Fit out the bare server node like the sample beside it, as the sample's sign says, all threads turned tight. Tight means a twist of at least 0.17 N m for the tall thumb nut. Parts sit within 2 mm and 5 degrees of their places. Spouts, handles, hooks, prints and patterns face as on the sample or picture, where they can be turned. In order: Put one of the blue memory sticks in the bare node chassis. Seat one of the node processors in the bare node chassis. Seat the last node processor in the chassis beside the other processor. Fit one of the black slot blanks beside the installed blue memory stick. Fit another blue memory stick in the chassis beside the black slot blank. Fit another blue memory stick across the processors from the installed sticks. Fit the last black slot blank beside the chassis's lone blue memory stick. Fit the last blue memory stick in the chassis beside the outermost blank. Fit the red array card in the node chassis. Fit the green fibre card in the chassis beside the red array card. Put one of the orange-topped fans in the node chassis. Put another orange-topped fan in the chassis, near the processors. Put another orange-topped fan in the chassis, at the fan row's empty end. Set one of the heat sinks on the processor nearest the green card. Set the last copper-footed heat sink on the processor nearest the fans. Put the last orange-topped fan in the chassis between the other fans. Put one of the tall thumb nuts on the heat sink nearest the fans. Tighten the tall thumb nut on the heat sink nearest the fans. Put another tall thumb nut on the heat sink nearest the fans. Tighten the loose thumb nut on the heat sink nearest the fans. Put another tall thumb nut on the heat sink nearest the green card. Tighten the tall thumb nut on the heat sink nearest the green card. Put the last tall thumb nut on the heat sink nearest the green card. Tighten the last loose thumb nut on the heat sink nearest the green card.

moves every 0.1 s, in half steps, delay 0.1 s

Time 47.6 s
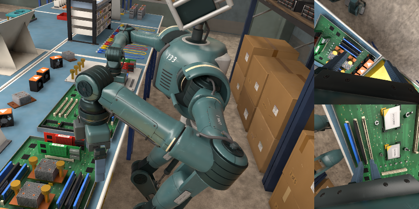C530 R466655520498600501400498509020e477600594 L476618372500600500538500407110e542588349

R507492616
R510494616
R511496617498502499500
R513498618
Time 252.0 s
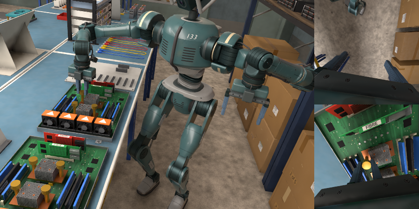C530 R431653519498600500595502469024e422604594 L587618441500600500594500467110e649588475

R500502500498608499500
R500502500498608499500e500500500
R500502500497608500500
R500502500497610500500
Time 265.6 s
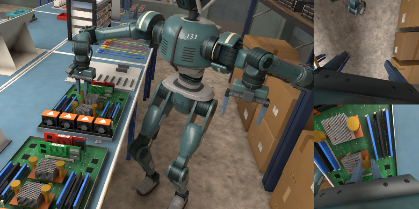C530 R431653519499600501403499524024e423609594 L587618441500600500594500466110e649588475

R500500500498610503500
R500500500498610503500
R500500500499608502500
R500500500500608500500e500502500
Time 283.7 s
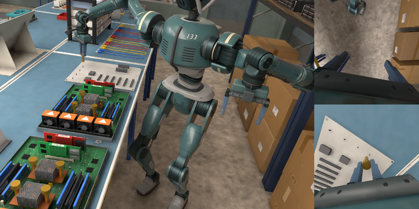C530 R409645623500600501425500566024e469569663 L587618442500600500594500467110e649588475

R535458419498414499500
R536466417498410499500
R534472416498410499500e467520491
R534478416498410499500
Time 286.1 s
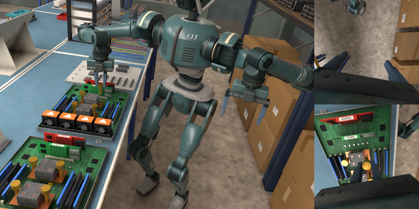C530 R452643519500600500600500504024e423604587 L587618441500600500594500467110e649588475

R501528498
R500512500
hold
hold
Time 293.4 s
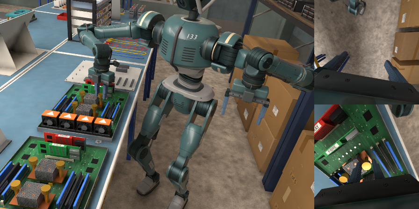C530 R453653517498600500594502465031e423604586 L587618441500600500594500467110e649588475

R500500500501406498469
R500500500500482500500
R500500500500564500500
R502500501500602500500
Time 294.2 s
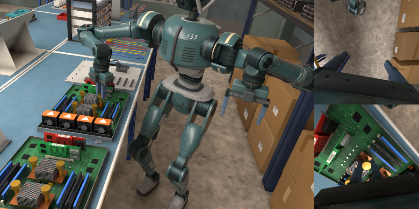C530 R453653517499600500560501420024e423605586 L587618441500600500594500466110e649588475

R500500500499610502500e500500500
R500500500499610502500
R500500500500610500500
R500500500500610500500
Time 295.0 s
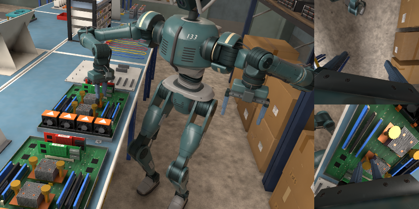C530 R453653517499600500421499438024e423607586 L587618441500600500594500466110e649588475

R500500503499610502500
R502500501500610500500
R502500501500610500500
R502500501500610500500
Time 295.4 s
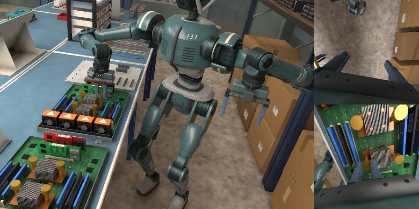C530 R453653517499600500401499516024e424609586 L587618441500600500594500466110e649588475

R502500501500610500500e501502498
R502500501499610502500
R502500501499610502500
R502500501500610500500
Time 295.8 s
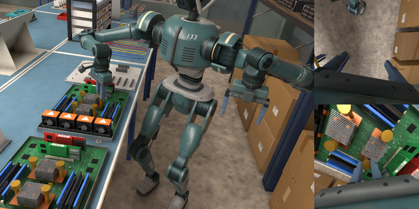C530 R453653517498600500445499584024e424611586 L587618441500600500594500466110e649588475

R502500501500610500500
R502500501500610500500
R502500501500610500500
R502500501500612500500
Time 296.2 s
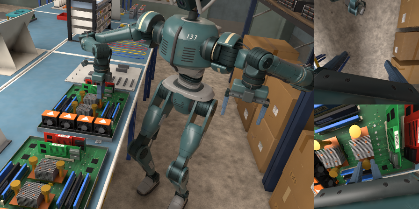C530 R453653517499600500524500597024e425613586 L587618441500600500594500467110e649588475

R502500501500604500500
R502500501500564500500
R500500500500522500500
hold
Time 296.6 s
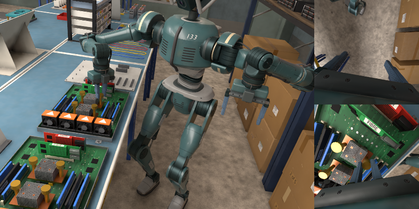C530 R453653517499600500575501567024e426615586 L587618441500600500594500466110e649588475

hold
R502500501500456500510
R502500501500410500507
R500500500500392500500
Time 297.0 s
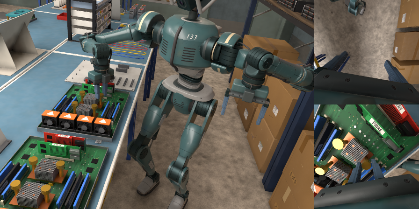C530 R453653518499600500558500582033e426615586 L587618441500600500594500466110e649588475

R500500500500390500500
R500500500500392500500
R500500500500392500500e496484499
R498500499500390500500
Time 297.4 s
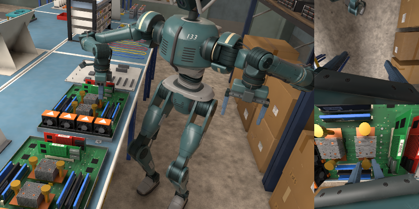C530 R453653517498600500469499595031e425612586 L587618441500600500594500467110e649588475

R498498499500390500500
R500500500501392498500
R500500500500392500500
R500500500500390500500
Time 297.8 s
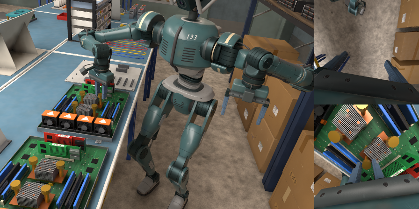C530 R453653517499600500414499551031e424610586 L587618441500600500594500467110e649588475

R502500501500390500500
R500500500500390500500
R500500500500392500500
R500500500501392498500
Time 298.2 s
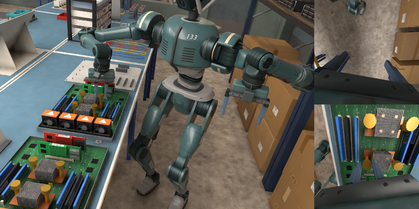C530 R453653517498600500405498470031e424609586 L587618441500600500594500466110e649588475

R500500500501390498500e497486500
R500500500500390500500
R500500500500390500500
R500500500500390500500
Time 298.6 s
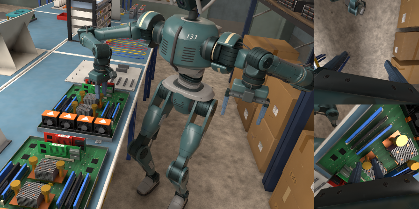C530 R453653517498600500457499410031e423606586 L587618441500600500594500467110e649588475

R500500500500392500500
R500500500500392500500
R500500500500390500500
R500500500500390500500
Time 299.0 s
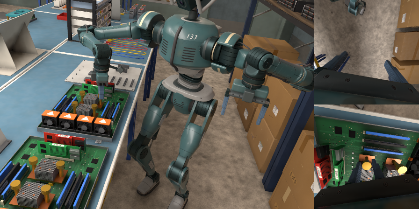C530 R453653517498600500547501412031e423605586 L587618441500600500594500466110e649588475

R500500500503392500500
R500500500503392500500
R500500500500390500500
R500500500498390499500e498488503
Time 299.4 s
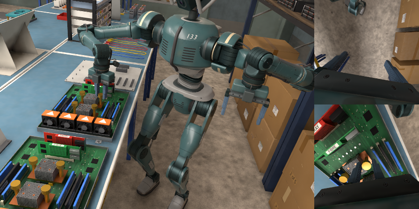C530 R453653517498600501594502465031e423604586 L587618441500600500594500467110e649588475

R500500500500406500469
R500500500500484500500
R500500500500564500500
R502500501500602500500
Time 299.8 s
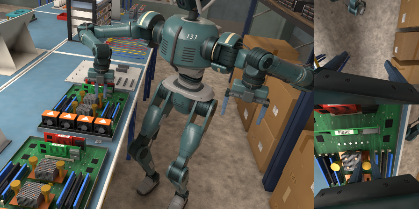C530 R453653517498600500600502500024e423603586 L587618441500600500594500467110e649588475

R502500501500610500500
R502500501500610500500
R500500500500610500500
R500500500500612500500
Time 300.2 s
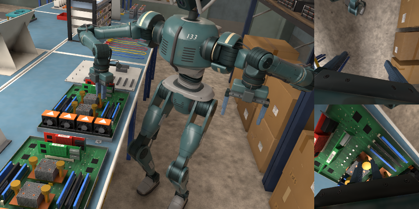C530 R453653517498600500569501427024e423604586 L587618441500600500594500467110e649588475

R500500500500612500500
R502500501499610502500
R502500501499610502500e500500500
R502500501500612500500
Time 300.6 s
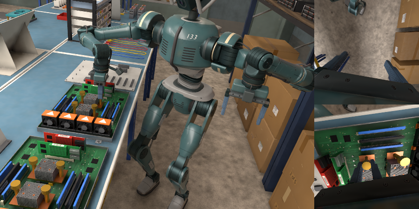C530 R453653517498600500482500402024e423606586 L587618441500600500594500466110e649588475

R500500500500612500500
R502500501500610500500
R502500501499610502500
R502500501499610502500
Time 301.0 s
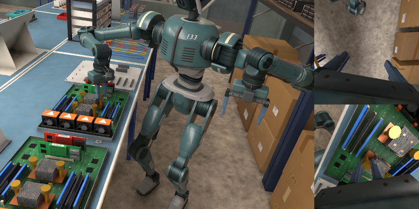C530 R453653517499600500422499438024e423607586 L587618441500600500594500467110e649588475

R502500501499610502500
R502500501499612502500
R502500501499612502500
R502500501499610502500
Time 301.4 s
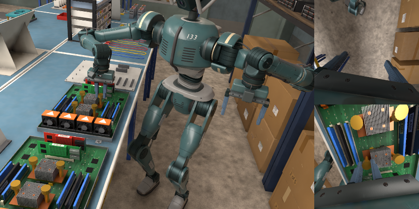C530 R453654517499600500401499516024e424609586 L587618441500600500594500466110e649588475

R502500501500610500500
R502500501500612500500
R502500501500612500500e501502498
R502500501500610500500
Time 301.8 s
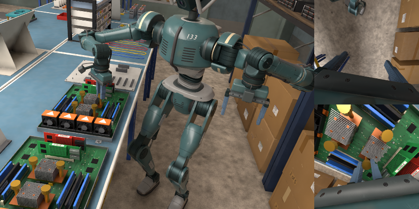C530 R453654517499600500445499584024e424611586 L587618441500600500594500466110e649588475

R502500501500610500500
R502500501499612502500
R502500501499612502500
R502500501500610500500
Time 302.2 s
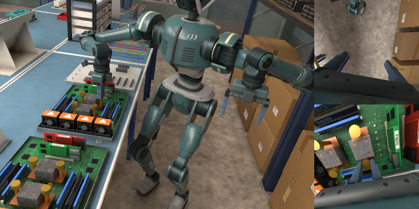C530 R453654517498600500524500597024e425613586 L587618441500600500594500466110e649588475

R502500501500604500500
R502500501500566500500
hold
R500500500500506500500
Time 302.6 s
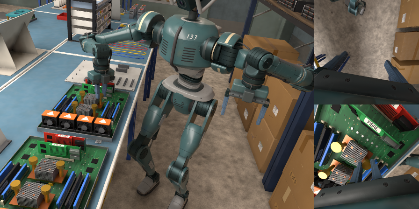C530 R453654517498600501574501567023e426615586 L587618441500600500594500467110e649588475

hold
R500500500500494500510
R502500501500454500508
R502500501500412500500
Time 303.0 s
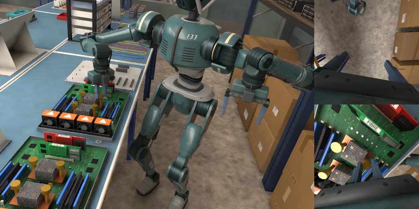C530 R453654517498600501570501571031e426615586 L587618441500600500594500466110e649588475

R500498500500396500500
R500498500500392500500
R500500500501390498500
R500500500501392498500
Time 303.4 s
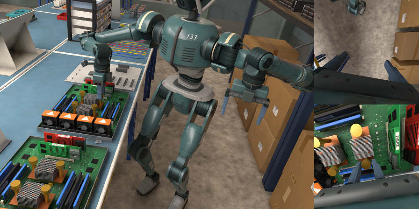C530 R453653518498600500499500600032e425613586 L587618441500600500594500467110e649588475

R498500499500392500500
R500500500500390500500
R500500500500390500500e496484502
R500500500500390500500
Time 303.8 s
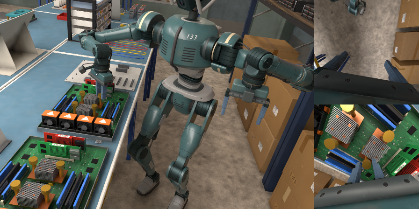C530 R453654517498600500426498567032e424611586 L587618441500600500594500467110e649588475

R500500500500392500500
R500500500501392498500
R500500500501390498500
R500500500500390500500
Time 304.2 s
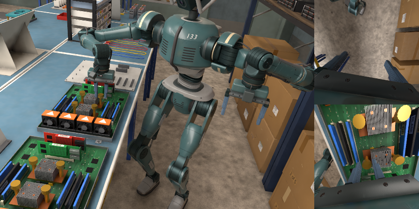C530 R453653517499600500400499491032e424609586 L587618441500600500594500466110e649588475

R500500500500390500500
R500500500500390500500
R500500500501392498500
R500500500501392498500
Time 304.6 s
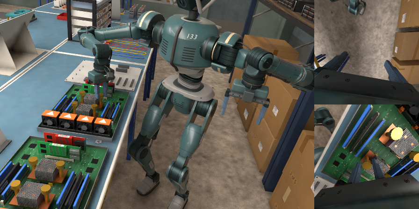C530 R453654517498600500448499414032e423607586 L587618441500600500594500467110e649588475

R500500500500392500500
R500500500500390500500
R500500500500390500500
R500500500500392500500e497486500
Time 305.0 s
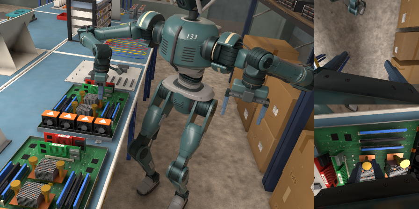C530 R453654517498600500518501402032e423606586 L587618441500600500594500467110e649588475

R500500500501392498500
R500500500501390498500
R500500500500390500500
R500500500500390500500
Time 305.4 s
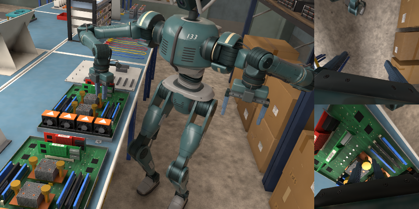C530 R453654517499600500585501447032e423604586 L587618441500600500594500467110e649588475

R500500500500390500500
R500500500500406500469
R500500500500484500500
R500500500500566500500
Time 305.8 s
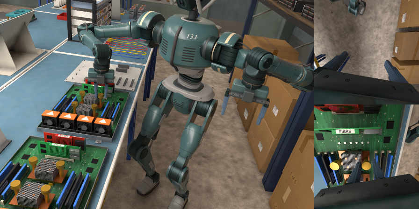C530 R453654517498600500599502513026e423603586 L587618441500600500594500467110e649588475

R502500501500602500500
R502500501500610500500
R502500501500610500500e500502500
R500500500500610500500
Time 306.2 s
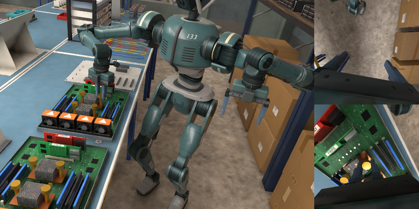C530 R453654517498600500582501443024e423604586 L587618441500600500594500466110e649588475

R500500500500612500500
R500500500500612500500
R500500500500612500500
R500500500500612500500
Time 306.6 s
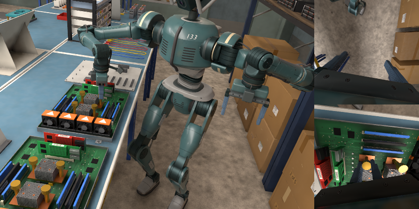C530 R453654517499600500514500401024e423605586 L587618441500600500594500467110e649588475

R500500500499612502500
R500500500499612502500
R502500501500612500500
R500500503500612500500e501500498
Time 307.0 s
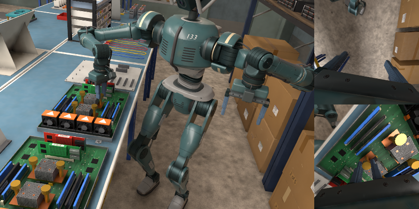C530 R453654517498600500429499430024e424608586 L587618441500600500594500466110e649588475

R500500503500612500500
R500500503500612500500
R502500501500612500500
R502500501500612500500
